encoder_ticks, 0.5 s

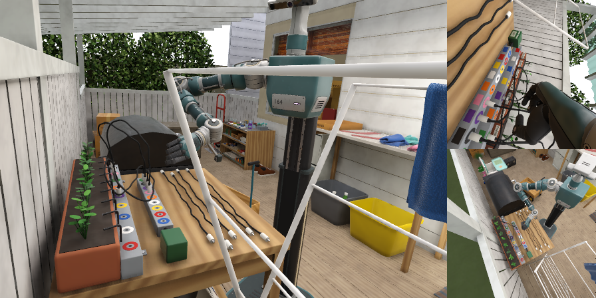R joints 62 63 -107 130 -24 -75 39, 487 -224 138, 64 -62 -46, 72 69 7, 10, tips 17 29 107, 18 65 108, 6 43 74, -10 40 66, -21 40 59. Torso joints 810. Base. Camera 1053 484 421, -76 -61 -25, -64 77 6
2753,2768,829,3527,1772,1192,2488,10,17,29,107,18,65,108,6,43,74,-10,40,66,-21,40,59,810,0,0,2048

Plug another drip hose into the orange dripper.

2874,2979,813,3578,2040,1528,2226,10,18,28,107,18,65,108,6,44,74,-10,40,66,-21,40,59,810,0,0,2048
